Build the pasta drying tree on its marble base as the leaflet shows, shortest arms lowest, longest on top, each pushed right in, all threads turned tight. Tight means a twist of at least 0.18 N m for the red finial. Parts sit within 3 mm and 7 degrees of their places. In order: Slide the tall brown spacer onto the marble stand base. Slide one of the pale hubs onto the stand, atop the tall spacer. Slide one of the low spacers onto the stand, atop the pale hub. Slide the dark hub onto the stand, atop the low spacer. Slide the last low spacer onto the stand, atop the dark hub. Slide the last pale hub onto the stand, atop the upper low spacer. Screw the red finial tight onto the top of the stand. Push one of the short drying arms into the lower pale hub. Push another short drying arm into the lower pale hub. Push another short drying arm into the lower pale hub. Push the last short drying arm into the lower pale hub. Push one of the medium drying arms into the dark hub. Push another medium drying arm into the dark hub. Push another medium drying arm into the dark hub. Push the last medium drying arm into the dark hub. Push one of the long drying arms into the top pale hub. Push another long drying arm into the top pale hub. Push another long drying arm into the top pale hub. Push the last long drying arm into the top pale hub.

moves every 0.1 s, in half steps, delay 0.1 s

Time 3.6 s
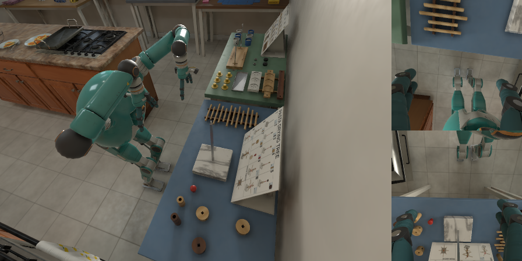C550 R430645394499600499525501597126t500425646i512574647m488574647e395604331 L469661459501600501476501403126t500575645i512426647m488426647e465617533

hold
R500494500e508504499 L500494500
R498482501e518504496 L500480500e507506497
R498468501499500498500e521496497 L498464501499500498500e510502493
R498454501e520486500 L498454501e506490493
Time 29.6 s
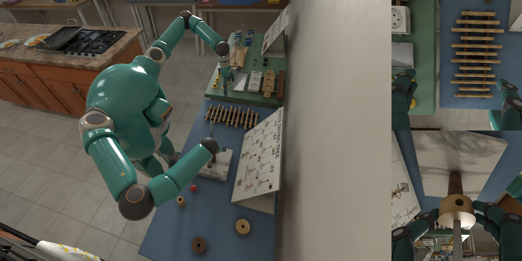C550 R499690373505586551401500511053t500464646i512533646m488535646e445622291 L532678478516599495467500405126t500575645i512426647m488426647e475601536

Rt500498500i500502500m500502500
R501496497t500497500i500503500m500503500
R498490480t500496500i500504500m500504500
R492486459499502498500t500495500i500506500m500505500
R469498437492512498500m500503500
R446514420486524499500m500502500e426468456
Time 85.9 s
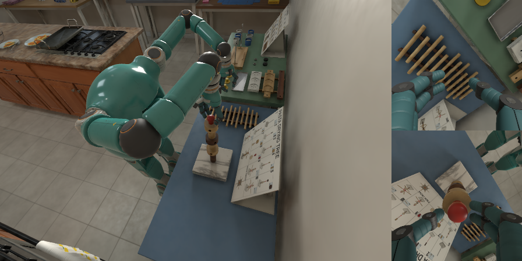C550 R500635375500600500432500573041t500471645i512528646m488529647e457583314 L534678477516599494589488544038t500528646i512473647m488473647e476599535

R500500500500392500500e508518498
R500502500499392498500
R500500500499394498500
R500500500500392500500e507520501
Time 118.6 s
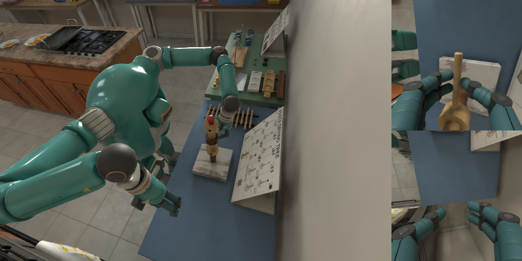C550 R462632290516598494593483468034t500474646i512525646m488525647e381590282 L507689394474596506592526471011t500515645i512487646m488487646e516620465

L509470509497500499500m500499500
L512466526495500498500t500502500m500499500
L513470561489500497500i500499500m500499500
L513480595485498494500i500498501m500498501
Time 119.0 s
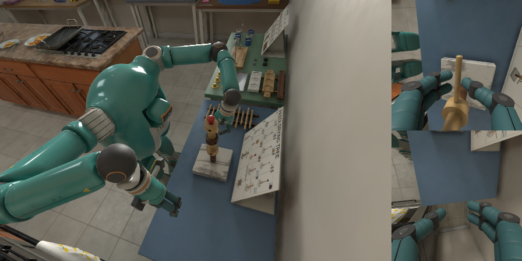C550 R462632290516598494593483468034t500474646i512525646m488525647e381590282 L509683397475597503592524470015t500517645i512485646m488485646e516617468

L513498616485498492500
L510514620487502493500
L506534617493504495500
L504548614498504496500
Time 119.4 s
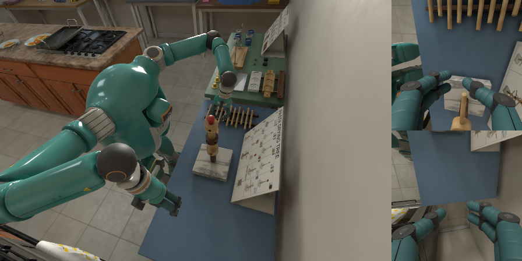C550 R462632290516598494593483468034t500474646i512525646m488525647e380590282 L512684422480598493593516467017t500518645i512483647m488483647e511615496

L503556610503504496500
L501558606503504494500
L494558608506502490500e451492565
L487554607509500486500e447484563
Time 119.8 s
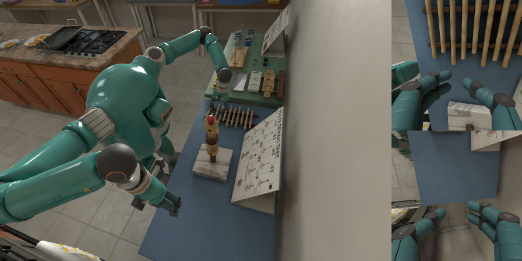C550 R462632290516598494593483468034t500474646i512525646m488525647e380590282 L512696446484599494593513465017t500518645i512483647m488483647e500616516

L477544605508496482500
L470532596506492478500
L477530562505494484500
L487532527502496492500
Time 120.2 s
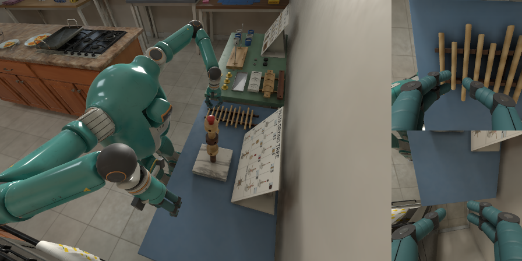C550 R462632290516598494593483468034t500474646i512525646m488525647e380590282 L508705468498600499595502469017t500518645i512483647m488483647e487612530

L497524506
hold
hold
hold
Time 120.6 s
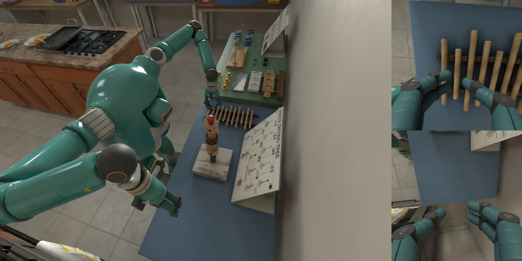C550 R463632290516599494593483468034t500474646i512525646m488525647e381590282 L507709469500600500595500470017t500518645i512483647m488483647e485613531

L501514502t500499500i500502500m500502500
L504532503t500493498i500505498m500506498
L503540501t500498499i500502499m500502499
L500540500t500493497i500506498m500506498
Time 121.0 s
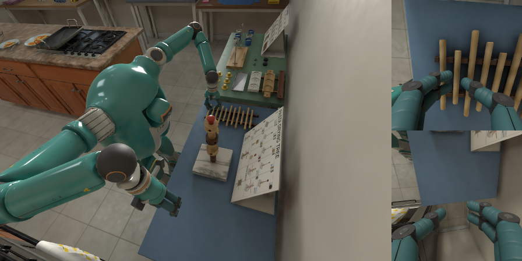C550 R462632290516598494593483468034t500474646i512525646m488525647e380590282 L507713470500600500595500470011t500514644i512486646m488487646e486615531

L500536500t500500501i500500501m500500501
L500530500t500496499i500503499m500503499
L500526500t500504502i500497501m500497501
L499526503t500504502m500497501
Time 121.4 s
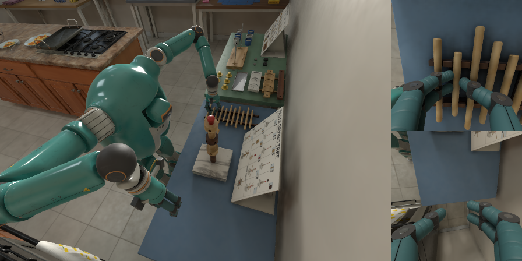C550 R462632290517598494593483468034t500474646i512525646m488525647e380590282 L507720469500600500595500470007t500512644i512488645m488488645e488619529

L499528503t500505502i500497502
Lt500506503i500496503m500496503
Lt500502501i500497501m500498501
Lt500498500i500500501m500501500
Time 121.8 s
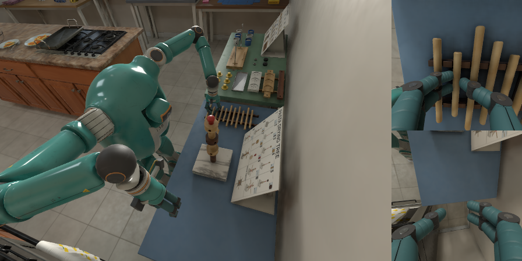C550 R462632290516599494593483468034t500474646i512525646m488525647e381590282 L507720469499600500595501469007t500512644i512488645m488488645e488620529

Li500501500
Lt500498499m500502500
Lt500494498i500505499m500505499
Lt500491496i500507498m500507498
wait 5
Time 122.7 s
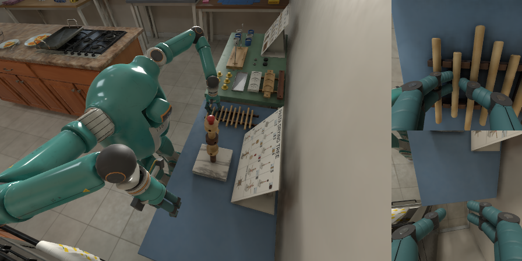C550 R462632290516598494593483468034t500474646i512525646m488525647e381590282 L508720469499600500595501470006t500511643i512487644m488487645e488620529

hold
hold
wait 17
L497516504
L497510504500500500500
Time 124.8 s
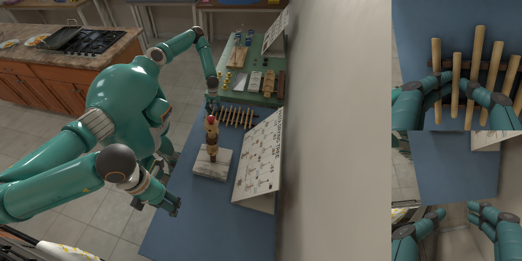C550 R462632290516598494593483468034t500474646i512525646m488525647e381590282 L508720469499600500595501470006t500511643i512487645m488487645e488620529

L499504503
L499494503
L500478500500502500500
L501460490498504501500
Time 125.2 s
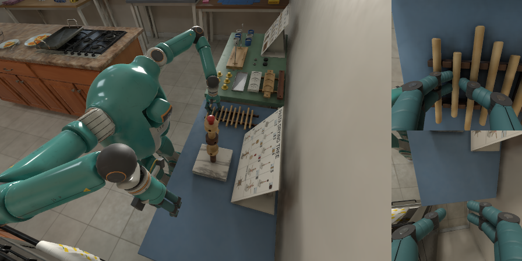C550 R462632290516598494593483468034t500474646i512525646m488525647e381590282 L508720470499600500595501470007t500511643i512487645m488487645e488620529

L505444463496512505500e510474490
L511436437493522508500
L517432418490530510500
L519434413487534509500
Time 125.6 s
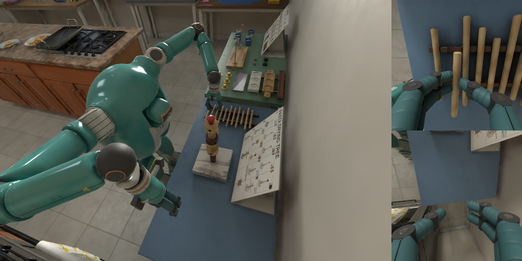C550 R462631290516598494593483468034t500474646i512525646m488525647e381590282 L509708462496600497592503461007t500511643i512487645m488487646e490615527

L519438405486536508500
L520442403486538508500
L523446399487540505500
L525454398486540503500e546502430
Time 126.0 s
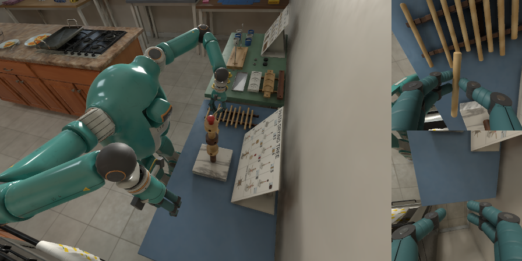C550 R462631290516598494593483468034t500474646i512525646m488525647e381590282 L513693439487599489576503435007t500511643i512487645m488487646e502615514

L527462394486544499500
L531470393486548491500
L532486392489550488500
L535496388491552484500
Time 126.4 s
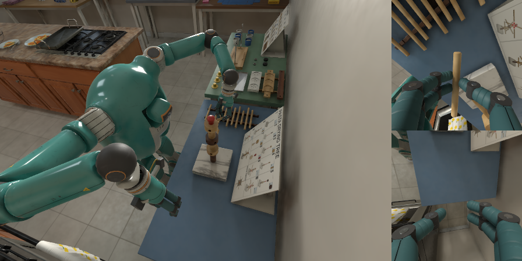C550 R462632290516598494593483468034t500474646i512525646m488525647e380590282 L518685419485598485553495415007t500511643i512487645m488487646e509616500

L532504387490554482500
L530508388488554482500
L528510387487554484500
L525508386487552484500
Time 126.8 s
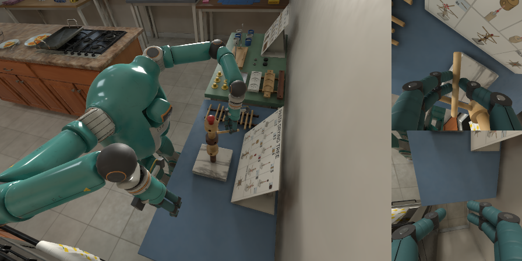C550 R462632290516598494593483468034t500474646i512525646m488525647e380590282 L525685394489598483514485402007t500511643i512487645m488487646e515620478

L520508394485548485500
L514512404486542487500
L505516434489528492500
L496520463493516495500
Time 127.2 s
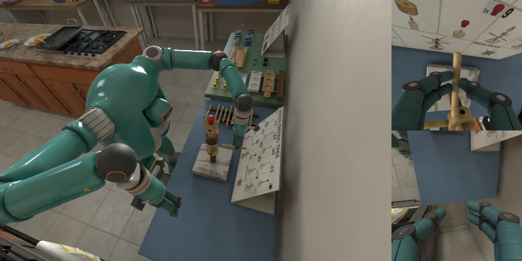C550 R462632290516598494593483468034t500474646i512525646m488525647e381590282 L529687371491597478477476406007t500511643i512487645m488487646e515624457

L495516487
hold
hold
hold
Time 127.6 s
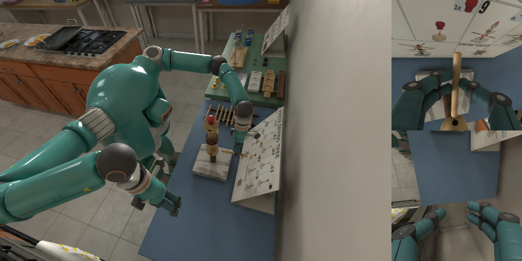C550 R462632290516598494593483468034t500474646i512525646m488525647e381590282 L529689366492597475469474408007t500511643i512487645m488487646e514627453

L492500502501498502500
L482500505501496502500
L481500506501496502500
L484500504
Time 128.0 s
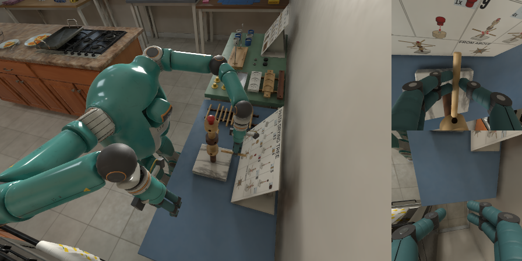C550 R462632290516598494593483468034t500474646i512525646m488525647e380590282 L527689366492597476471474408007t500511643i512487645m488487646e514626454

hold
L498502501
hold
hold
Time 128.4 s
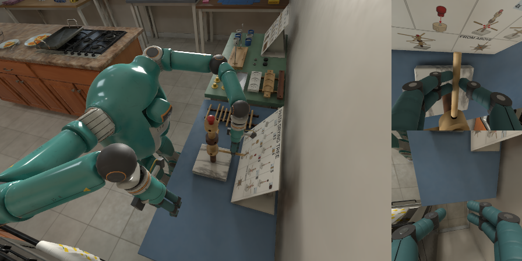C550 R462632290516598494593483468034t500474646i512525646m488525647e380590282 L525689367492597476472474408007t500511643i512487645m488487646e514626455

hold
L499500498
L497500499
hold
L496498502
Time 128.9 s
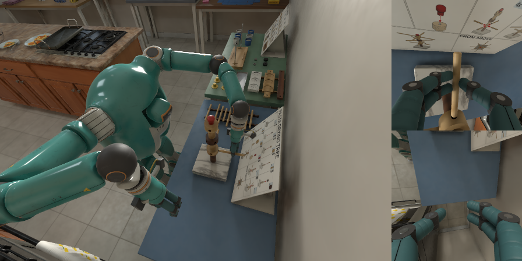C550 R462632290516598494593483468034t500474646i512525646m488525647e380590282 L524689367491597476472474408007t500511643i512487645m488487646e514626455

L494500501
L494500501
hold
L496500502
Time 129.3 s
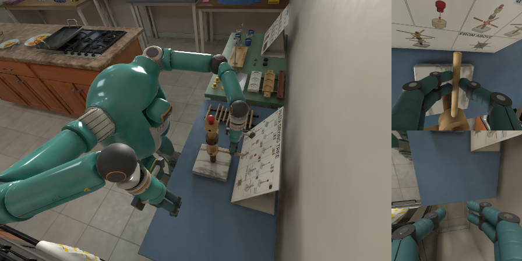C550 R462632290516598494593483468034t500474646i512525646m488525647e380590282 L523689367491597476472474408007t500511643i512487645m488487646e514626456

L494500501
L492500502t500491497i500508497m500509497
L489502501501502502500
L489502501
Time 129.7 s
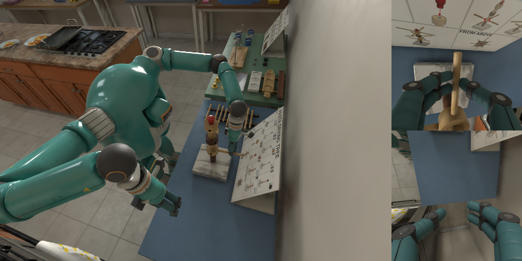C550 R462632290516598494593483468034t500474646i512525646m488525647e381590282 L522689368491597476472474408007t500511644i512487645m488487646e514626456

L489502501501502502500
L490500503499502503500
L490500503
L490500503
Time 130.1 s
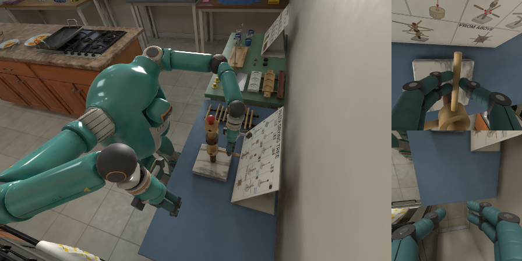C550 R462632290516598494593483468034t500474646i512525646m488525647e381590282 L520690368489596476471474408007t500511644i512487645m488487646e515627457

hold
L500500500
hold
hold
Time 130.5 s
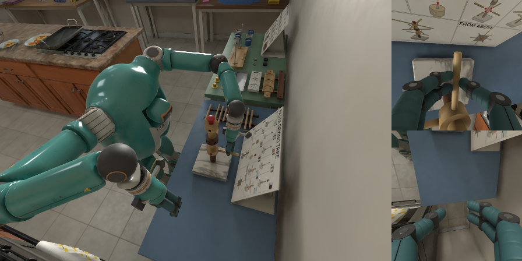C550 R463632290516599494593483468034t500474646i512525646m488525647e381590282 L519690368489596476471474408007t500511644i512487645m488487646e515627457

hold
Lt500490496i500509497
hold
Lt500493497i500506498m500507498
Lt500498499i500502499m500502499
Lt500501500i500499500m500499500
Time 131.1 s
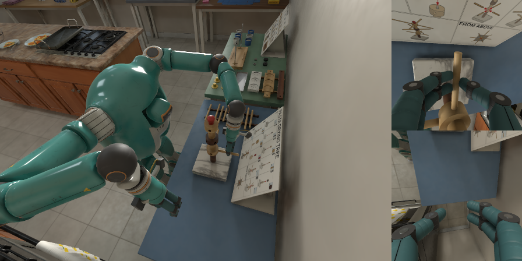C550 R462632290516598494593483468034t500474646i512525646m488525647e380590282 L519689368489596476471474408007t500511644i512487645m488487646e515627457

L500498500t500502500i500498500m500498500
L500496500
L502488504
L504478507
L505470513501504497500t500502500
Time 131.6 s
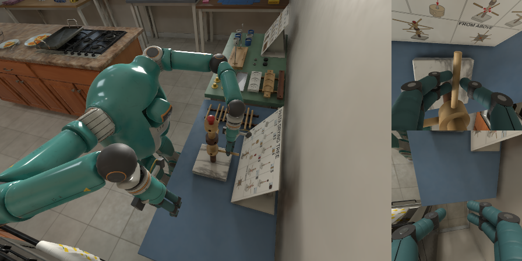C550 R462632290516598494593483468034t500474646i512525646m488525647e381590282 L519688368489596476471474408011t500514644i512485646m488485646e515626457

L505470529503510496500t500503500i500499500m500499500
L506484562502526492500t500503501i500499501
L505506593502544487500i500498501
L505522611503554485500t500502501m500499501
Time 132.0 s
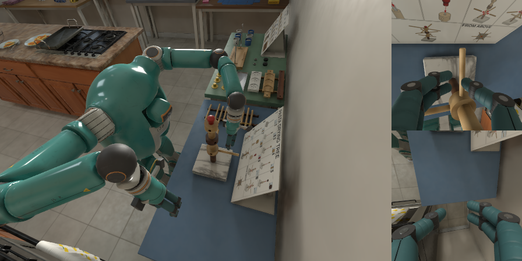C550 R462632290516598494593483468034t500474646i512525646m488525647e380590282 L521683376490597478461476411014t500516645i512485646m488484646e516622464

L505528615503558485500
L505530615506560486500
L505530615507560487500
L504530614507558487500
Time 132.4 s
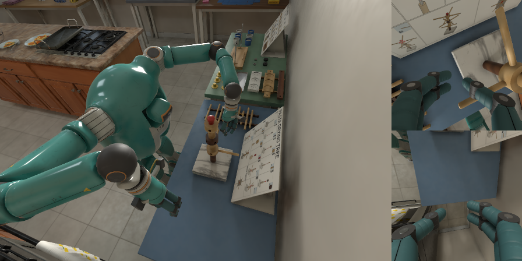C550 R462632290516598494593483468034t500474646i512525646m488525647e380590282 L522688400493598484426484435017t500518645i512483646m488483647e514623484

L505532615507560487500
L505532615508560489500e468486579
L506530613507560492500
L506530613508560493500
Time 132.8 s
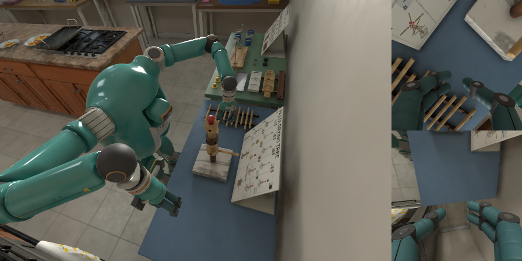C550 R462632290516598494593483468034t500474646i512525646m488525647e380590282 L523695426497600491404494473017t500518645i512483646m488483647e508621503

L506534613510558493500
L504534605508554493500
L504534591507548496500
L504536557505532497500
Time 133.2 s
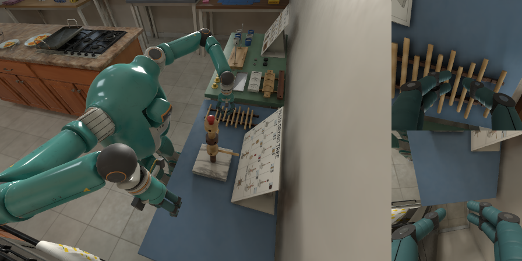C550 R462632290516598494593483468034t500474646i512525646m488525647e380590282 L525702450499600498401500515017t500518645i512483646m488483647e499619518

L503534526504516498500
L501520506
L501506502
hold
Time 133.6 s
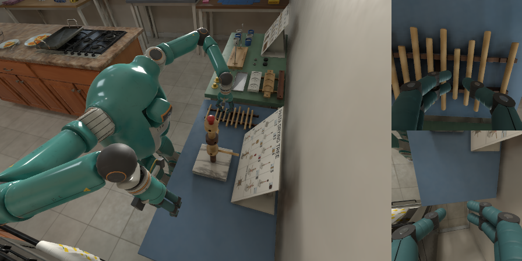C550 R462632290516599494593483468034t500474646i512525646m488525647e380590282 L525709458500600500405500531017t500518645i512483646m488483647e496620521

hold
L499516498t500499500m500501500
L500532496t500496498i500503499m500504498
L500540496t500498500i500502500m500502500
L499542498t500496499i500503499m500504499e508516489
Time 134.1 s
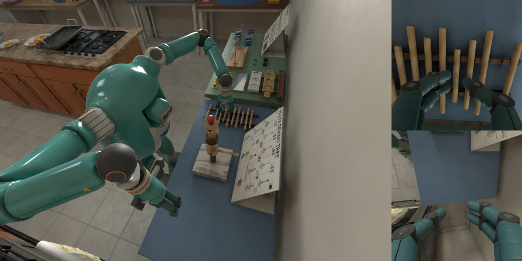C550 R462632290516598494593483468034t500474646i512525646m488525647e380590282 L525712458500600500405500530015t500517645i512484646m488484647e497622520

L500536500t500492497i500506498m500507498
L502528499t500499500i500501500m500501500
L500526500t500503502i500499501m500497501
L498530501t500504502i500496502
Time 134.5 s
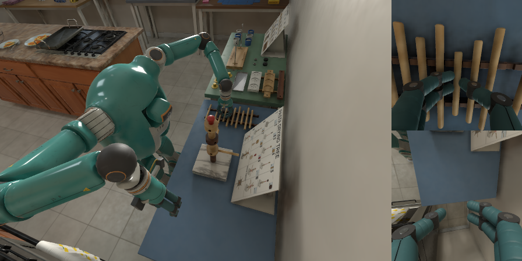C550 R462632290516598494593483468034t500474646i512525646m488525647e380589282 L526719457501600500405500530006t500512644i512489645m488489645e498625518

L496530502t500502501i500494503m500494502
Lt500502501m500492503
Li500491504m500491504
Li500490504m500490504
